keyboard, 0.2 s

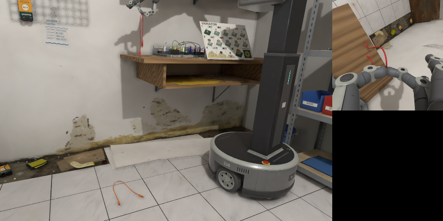R -171 -217 1598, -51 86 3, -86 -51 7, 0, tips 0 -13 159, 30 97 175, 0 6 162, -30 98 175. Base. Camera 928, 1 28 96, 100 -3 0

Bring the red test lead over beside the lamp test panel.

> d13 f21 w2 k2 l3
